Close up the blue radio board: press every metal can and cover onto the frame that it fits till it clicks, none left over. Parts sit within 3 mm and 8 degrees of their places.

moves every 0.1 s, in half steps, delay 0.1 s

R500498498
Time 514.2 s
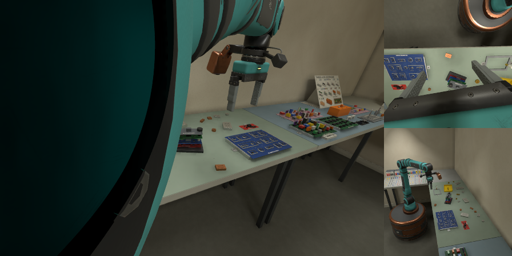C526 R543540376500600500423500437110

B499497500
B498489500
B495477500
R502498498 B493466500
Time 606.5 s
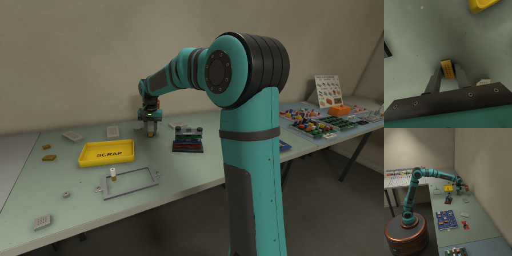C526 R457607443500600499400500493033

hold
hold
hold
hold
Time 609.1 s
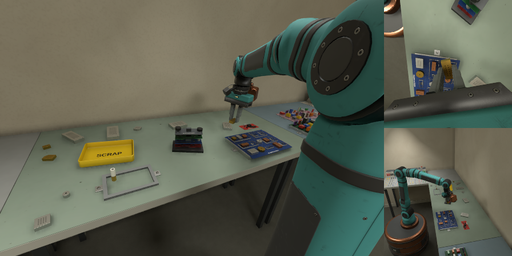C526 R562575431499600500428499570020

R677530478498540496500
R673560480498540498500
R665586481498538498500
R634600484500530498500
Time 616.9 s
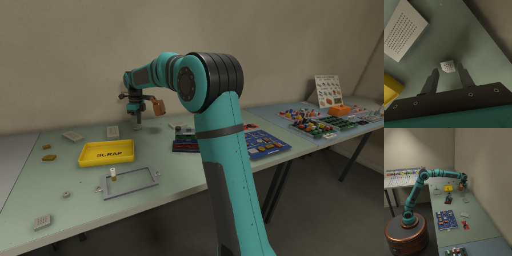C526 R436602457500600500513500599045

R502520498500498500500
R502524498
R502520498
hold
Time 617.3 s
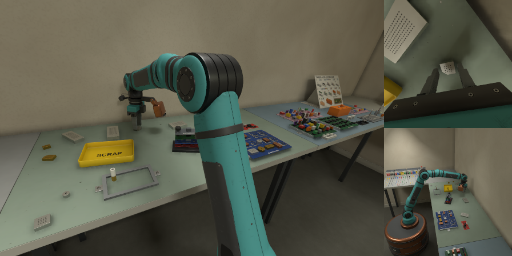C526 R436605457500600500512500599045

hold
hold
R500498498500500500460
R500498498500500500460
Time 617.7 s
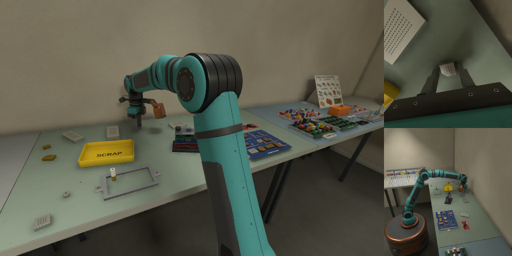C526 R437607457500600500512500599045

R500498498500500500463
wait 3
R500488498
R502474498
R510448497500496500500
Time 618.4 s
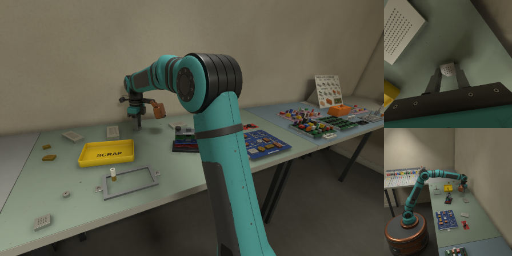C526 R436606457500600500512500599032

R527430495500492500500
R563434493500480500500
R602452488502468500500
R638474484500456500500
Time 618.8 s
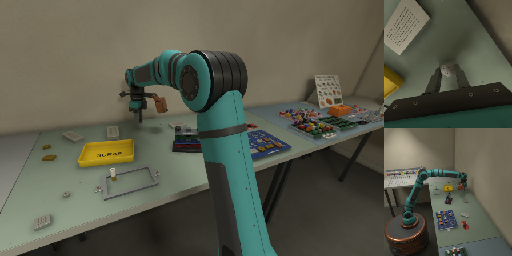C526 R442597456500600500506500600032

R659486482500448500500
R671494482500444500500
R675498480500442500500
R675498480502442498500
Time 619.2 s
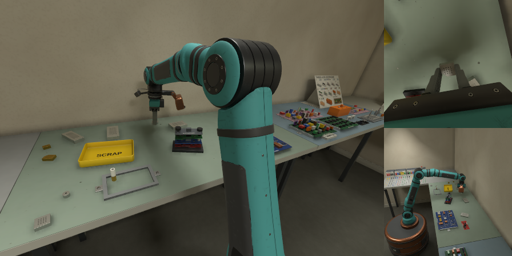C526 R464595454500600499481501598032

R675496478502442498500
R675496480502442498500
R675498480500442498500
R675498480500442498500
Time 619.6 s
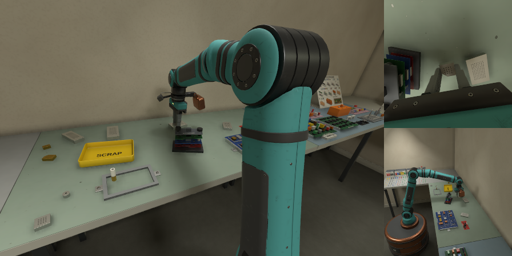C526 R492595451499600500450500587032

R675498480500442498500
R675496480500442498500
R677496478500442498500
R675496480500442498500
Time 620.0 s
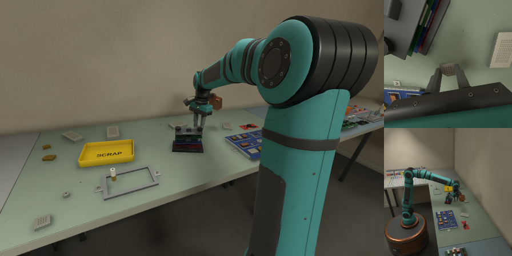C526 R520595448499600500425500566032

R675496480500442498500
R675496480502442500500
R675498480500442500500
R675498480500442498500
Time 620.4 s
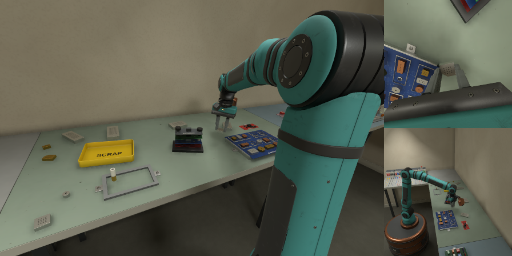C526 R549595445500600500408500538032

R677496480500442498500
R677496480502442498500
R677496480502442498500
R675496480500442498500
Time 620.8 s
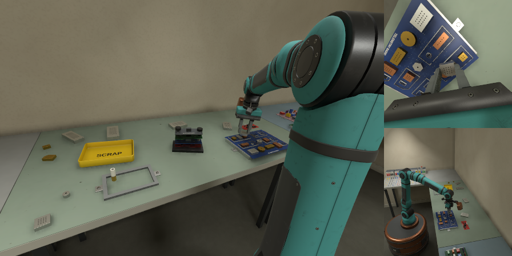C526 R580595441499600500400499503032

R675496480500442498500
R671498482500444498500
R661500483500446498500
R632504486500456498500
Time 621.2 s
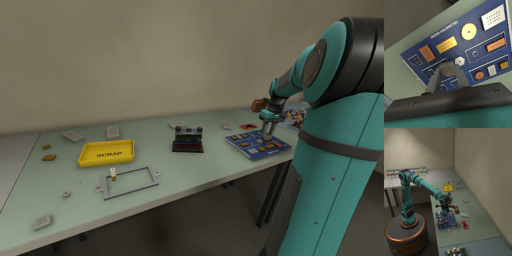C526 R605595439499600500403499474032

R596508488500468498500
R555512492
R526512497
R508508499500496500500
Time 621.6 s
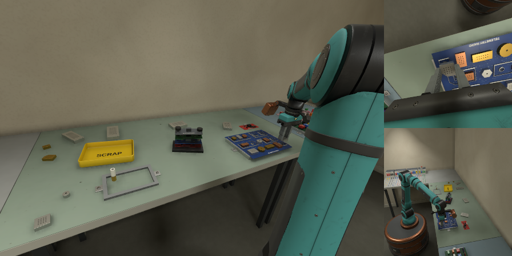C526 R623596437500600500411500455032

R502504498
hold
hold
hold
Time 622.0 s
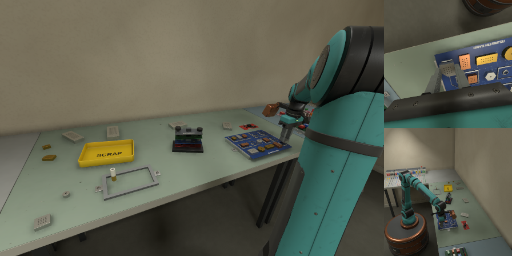C526 R624598437500600500411500454032

R498504498
R498510498
R498516498500498500500
R498518498
R500518498
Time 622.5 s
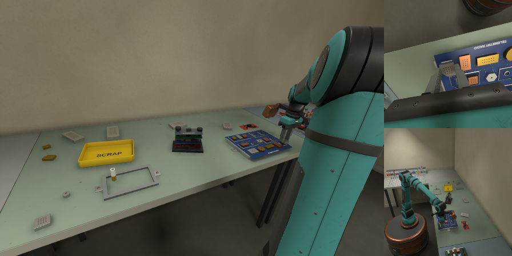C526 R624600437500600500412500453032

R500518498
R500522498
R500526498
R500524498
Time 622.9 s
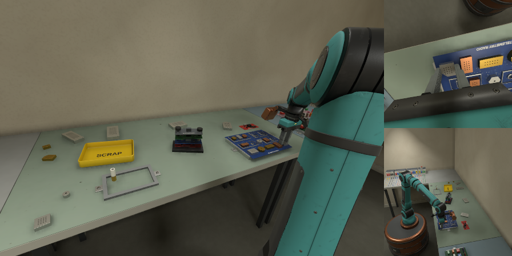C526 R624602437500600500412500453032

hold
R498512498
R498502498
R498500498
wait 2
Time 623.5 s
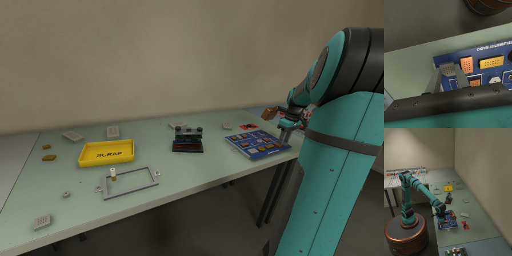C526 R624603437500600500412500453032

hold
R500496498
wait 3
R498496498500500500510
R498496498500500500505
hold
hold
